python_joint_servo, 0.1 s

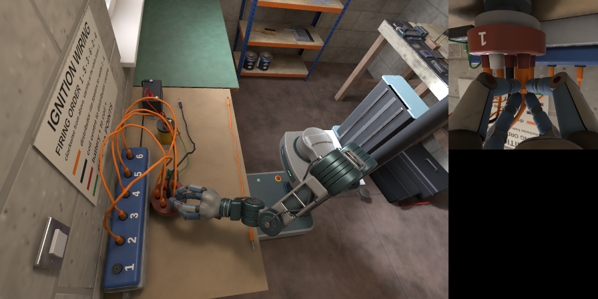R joints -96 71 50 96 51 -24 -3, 657 194 968, 90 -35 -25, 42 59 69, 14, tips 0 -18 156, 19 0 156, 0 15 158, -15 0 159. Torso joints 579. Base. Camera 638 478 1715, -20 -53 -83, -98 15 14
arm.servo_j([-1.682, 1.232, 0.878, 1.681, 0.889, -0.421, -0.051])
arm.gripper.move(0.014)
arm.move_thumb(0.000, -0.018, 0.156)
arm.move_index(0.019, 0.000, 0.156)
arm.move_middle(0.000, 0.015, 0.158)
arm.move_ring(-0.015, 0.000, 0.159)
torso.move(0.579)
base.move(0.000, 0.000, 0.000)

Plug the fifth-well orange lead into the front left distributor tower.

arm.servo_j([-1.677, 1.227, 0.854, 1.693, 0.870, -0.396, -0.071])
arm.gripper.move(0.019)
arm.move_thumb(0.000, -0.023, 0.157)
arm.move_index(0.023, 0.000, 0.157)
arm.move_middle(0.000, 0.019, 0.156)
arm.move_ring(-0.019, 0.000, 0.157)
torso.move(0.578)
